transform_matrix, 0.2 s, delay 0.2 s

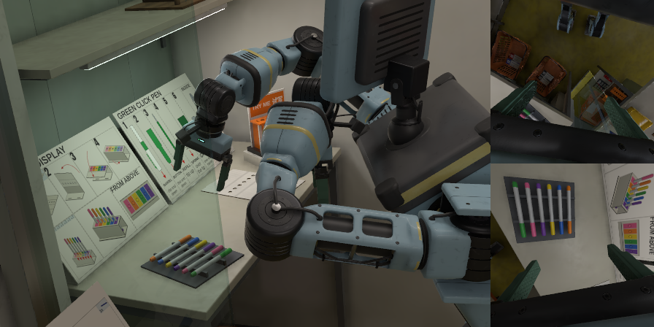R 567 -240 194, 30 -15 -94, 84 -43 34, 110. L 298 -20 221, 0 0 -100, 0 100 0, 110. Base. Camera 387 1281 824, 4 -93 -37, -99 0 -10
right matrix: 0.456 0.838 0.300 0.567 0.890 -0.429 -0.155 -0.240 -0.001 0.338 -0.941 0.194; gripper: 0.110
left matrix: -1.000 0.003 0.002 0.298 0.003 1.000 0.002 -0.020 -0.001 0.002 -1.000 0.221; gripper: 0.110
base: 0.000 0.000 0.000

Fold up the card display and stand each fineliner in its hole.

right matrix: 0.456 0.838 0.300 0.567 0.890 -0.429 -0.156 -0.239 -0.002 0.338 -0.941 0.194
left matrix: -1.000 0.003 0.001 0.298 0.003 1.000 0.001 -0.020 -0.001 0.001 -1.000 0.221
base: -0.001 -0.014 0.005
